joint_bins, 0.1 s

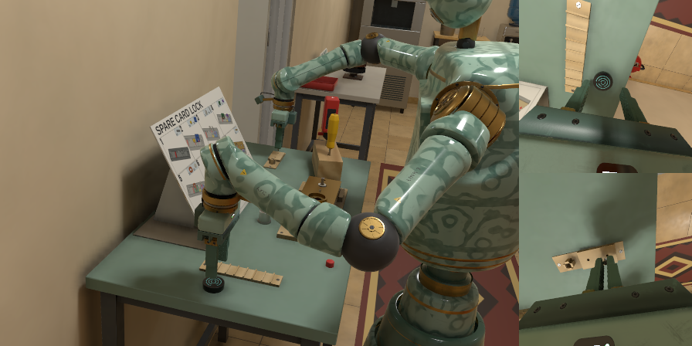R joints 104 52 -121 81 119 -76 47, 532 -388 45, 2 -1 -100, 1 -100 1, 8. L joints 42 52 -27 96 108 -131 -109, 475 395 60, 1 0 -100, -1 100 0, 55. Torso joints 324. Base. Camera 208 1251 613, 21 -90 -37, -96 -26 8

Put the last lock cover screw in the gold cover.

131 127 127 137 126 127 138 12 128 128 128 128 128 128 128 127 128 128 128 128
